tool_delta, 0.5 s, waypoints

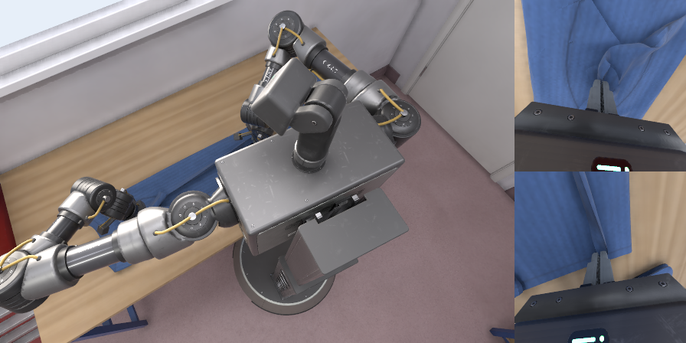R -27 990 582, -18 94 29, -49 -34 80, 3. L -418 977 267, -5 100 9, -52 -10 85, 2. Base. Camera 1021, -2 91 41, 100 2 0

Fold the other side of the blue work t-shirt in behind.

R500499501500501500515 L500500503500500501515 B500500500
